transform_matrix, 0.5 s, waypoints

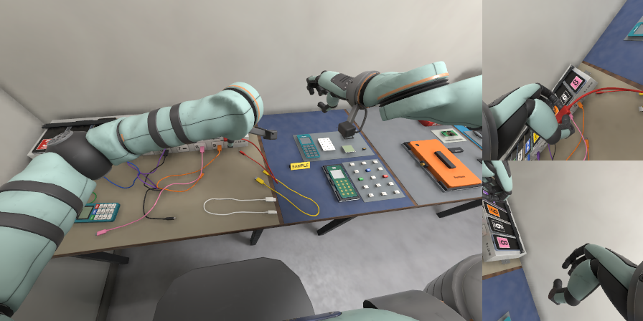R 500 -261 1064, 48 -8 -88, 82 41 41, 13, tips 14 21 91, 15 58 91, 5 36 62. L 476 -36 970, 1 13 -99, -100 3 0, 5, tips 15 -27 90, 15 -52 91, 6 -38 53. Base. Head -9 46. Camera 153 -14 1329, 57 -10 -82, -15 -99 2
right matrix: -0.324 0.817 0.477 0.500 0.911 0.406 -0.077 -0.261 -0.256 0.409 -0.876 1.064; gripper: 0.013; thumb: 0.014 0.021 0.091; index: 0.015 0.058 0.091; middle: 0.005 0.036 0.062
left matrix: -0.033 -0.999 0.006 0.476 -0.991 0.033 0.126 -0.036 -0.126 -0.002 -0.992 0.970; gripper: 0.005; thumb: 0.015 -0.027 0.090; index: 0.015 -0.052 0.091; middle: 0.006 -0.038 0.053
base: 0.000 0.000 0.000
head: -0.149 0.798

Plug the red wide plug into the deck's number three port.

right matrix: -0.324 0.817 0.476 0.500 0.911 0.406 -0.077 -0.261 -0.256 0.409 -0.876 1.064; gripper: 0.014; index: 0.015 0.058 0.092
left matrix: -0.532 -0.835 0.141 0.461 -0.805 0.550 0.221 -0.035 -0.262 0.004 -0.965 1.037; gripper: 0.000; thumb: 0.015 -0.034 0.087; index: 0.016 -0.045 0.088
